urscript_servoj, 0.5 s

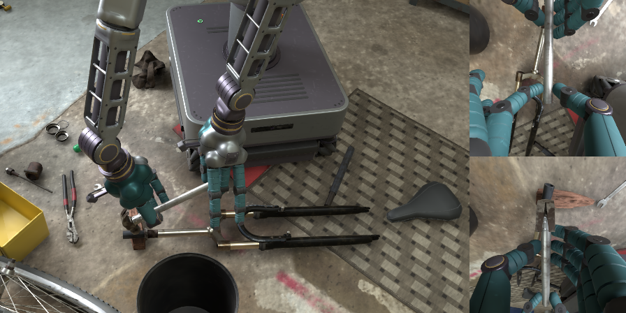R joints 35 110 -29 38 40 40 112, 515 -398 153, -7 32 -94, -98 -17 1, 15, tips 0 -27 231, 37 17 234, 0 16 234, -37 15 235. L joints -23 116 -6 62 133 -8 -98, 494 -230 218, 3 -15 -99, -99 -17 0, 18, tips 0 25 232, 37 -142 223, 0 -22 234, -37 -143 223. Torso joints 17. Camera 1372 -420 1402, -62 18 -76, 20 98 7
servoj([0.6151, 1.9262, -0.5075, 0.6588, 0.7066, 0.6916, 1.9500]) # right
rq_move(236) # right
set_thumb([0.000, -0.027, 0.231]) # right
set_index([0.037, 0.017, 0.234]) # right
set_middle([0.000, 0.016, 0.234]) # right
set_ring([-0.037, 0.015, 0.235]) # right
servoj([-0.4051, 2.0251, -0.1050, 1.0778, 2.3217, -0.1327, -1.7145]) # left
rq_move(232) # left
set_thumb([0.000, 0.025, 0.232]) # left
set_index([0.037, -0.142, 0.223]) # left
set_middle([0.000, -0.022, 0.234]) # left
set_ring([-0.037, -0.143, 0.223]) # left
set_torso([0.017])

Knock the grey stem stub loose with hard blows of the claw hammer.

servoj([0.6136, 1.9223, -0.5058, 0.6657, 0.7073, 0.6884, 1.9463]) # right
rq_move(255) # right
set_thumb([0.000, -0.009, 0.224]) # right
set_index([0.037, 0.005, 0.229]) # right
set_middle([0.000, 0.008, 0.231]) # right
set_ring([-0.037, 0.005, 0.231]) # right
servoj([-0.4047, 2.0271, -0.1055, 1.0762, 2.3211, -0.1319, -1.7143]) # left
rq_move(221) # left
set_thumb([0.000, 0.029, 0.231]) # left
set_index([0.037, -0.156, 0.213]) # left
set_middle([0.000, -0.026, 0.234]) # left
set_ring([-0.037, -0.157, 0.213]) # left
